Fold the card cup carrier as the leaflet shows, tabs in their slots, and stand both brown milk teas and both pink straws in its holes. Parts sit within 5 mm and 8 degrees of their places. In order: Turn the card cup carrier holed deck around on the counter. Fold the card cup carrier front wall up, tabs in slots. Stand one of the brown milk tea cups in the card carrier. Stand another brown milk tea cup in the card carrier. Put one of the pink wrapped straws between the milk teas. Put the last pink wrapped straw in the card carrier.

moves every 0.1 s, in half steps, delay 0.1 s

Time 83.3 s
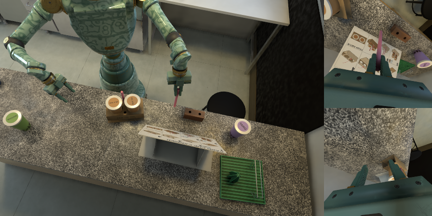C564 R386761393549585479541499591061e310729455 L527728383503593464600500506012e528718461

L394468502500508500500e484476481
L396470502499506502500e488468482
L396474502501508503500
L394476502501508503500
L393480499500508500500e468470477
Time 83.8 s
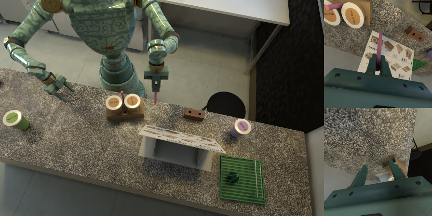C564 R387761393549585479541499591061e310729455 L499721383500593464600499499012e522711455

L393486499500508500500e463470475
L392498501499512502500e454486475
L394506502499514502500e447500477
L405514501499512502500e448506480
L420518501500512500500e454512486
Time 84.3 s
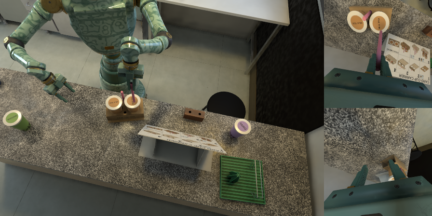C564 R386761393549585479541499591061e310729455 L469720383496593464599500489012e509707449

R500498500 L454512501500508500500
L484502502
hold
hold
hold
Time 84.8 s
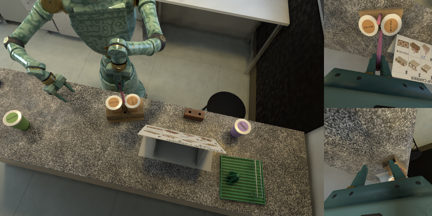C564 R387761393549585479541499591061e310729455 L461722383495593464599500485012e505708448

L497516486
L493534474
L494546476
L497554486
L500554496
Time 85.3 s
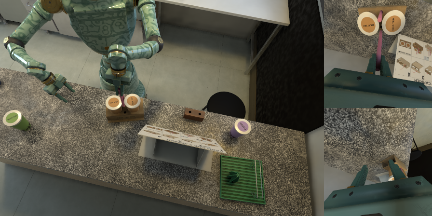C564 R386761393549585479541499591061e310729455 L460730378495593465599500485012e502714448

L500550500
L500546500
L500536500
L499520502e496520505
L501508503
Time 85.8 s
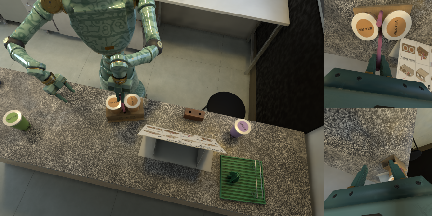C564 R386761393549585479541499591061e310729455 L459742378495593465599500485012e502721450

hold
hold
hold
L500504500
L500510500
L502512501
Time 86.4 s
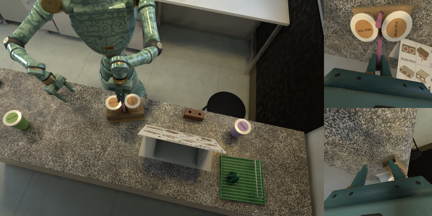C564 R386761393549585479541499591061e310729455 L460743378495593464599500485012e501722451

L501510503
L499510502
L500510500
L500506500
L499502502
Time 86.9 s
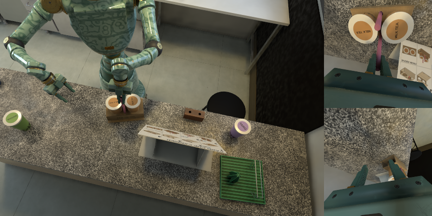C564 R386761393549585479541499591061e310729455 L460747378495593464599500485012e502724451

hold
hold
L500516500
L500534500
L501540503
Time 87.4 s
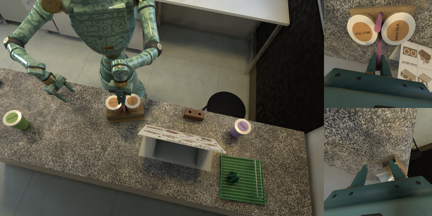C564 R386761393549585479541499591061e310729455 L460751378494593465599500485012e501726452

L501538503
L499532502
L500526500
L500518500
L500512500500500500513
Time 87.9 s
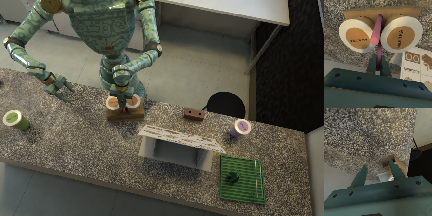C564 R386761393549585479541499591061e310729455 L460759378494593465599500485012e502730454

hold
hold
hold
L501500503
hold
hold
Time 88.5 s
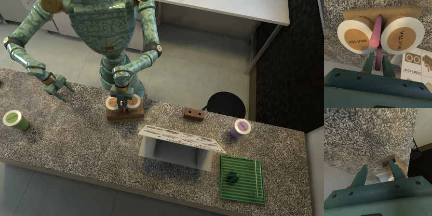C564 R386761393549585479541499591061e310729455 L460760378494593465599500485025e502731454

hold
L500480504
L503460508
L504442512
L502432516500500500535
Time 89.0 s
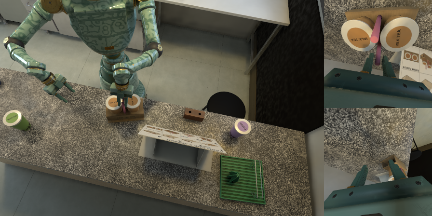C564 R386761393549585479541499591061e310729455 L460752379494593464599500485025e503728453

L503424520
L502420522
L503428520
L502442516
L501466509
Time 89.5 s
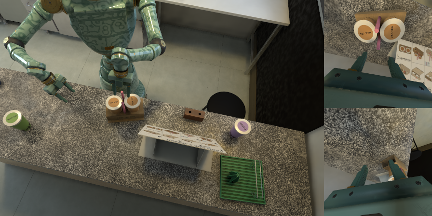C564 R386761393549585479541499591061e310729455 L461733385495593464599500484060e507718450

hold
hold
hold
hold
hold
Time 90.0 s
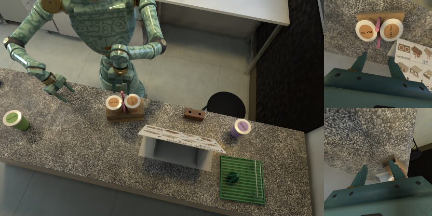C564 R386761393549585479541499591061e310729455 L461732385495593465599500484060e507717450

hold
hold
hold
hold
hold
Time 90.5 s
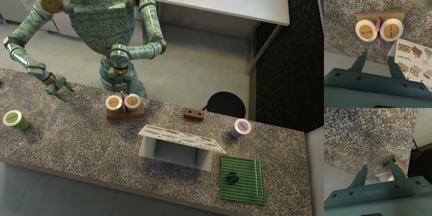C564 R386761393549585479541499591061e310729455 L461732385495593465599500484060e507717450

done
